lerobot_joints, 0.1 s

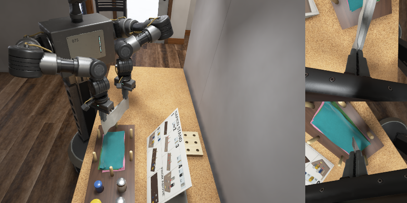R joints 109 17 -112 109 -69 13 68, 486 -130 232, -1 0 -100, -92 -38 1, 2. L joints 109 8 -106 119 -69 10 133, 409 57 232, 0 -1 -100, -92 -38 1, 2. Torso joints 794. Base. Camera 1126 -420 934, -54 53 -65, 66 75 6
{"right_j1.pos": 109.5, "right_j2.pos": 17.3, "right_j3.pos": -112.2, "right_j4.pos": 108.8, "right_j5.pos": -69.1, "right_j6.pos": 12.8, "right_j7.pos": 67.7, "right_grip.pos": 2, "left_j1.pos": 108.8, "left_j2.pos": 8.0, "left_j3.pos": -106.2, "left_j4.pos": 119.2, "left_j5.pos": -68.7, "left_j6.pos": 9.8, "left_j7.pos": 132.9, "left_grip.pos": 2, "t1.pos": 794.0, "forward.pos": 0.0, "left.pos": 0.0, "turn_left.pos": 0.0}

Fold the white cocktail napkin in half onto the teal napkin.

{"right_j1.pos": 109.5, "right_j2.pos": 17.8, "right_j3.pos": -112.9, "right_j4.pos": 107.3, "right_j5.pos": -69.0, "right_j6.pos": 13.2, "right_j7.pos": 63.7, "right_grip.pos": 1, "left_j1.pos": 108.7, "left_j2.pos": 6.2, "left_j3.pos": -105.9, "left_j4.pos": 117.8, "left_j5.pos": -69.2, "left_j6.pos": 10.3, "left_j7.pos": 135.2, "left_grip.pos": 0, "t1.pos": 794.0, "forward.pos": 0.0, "left.pos": 0.0, "turn_left.pos": 0.0}
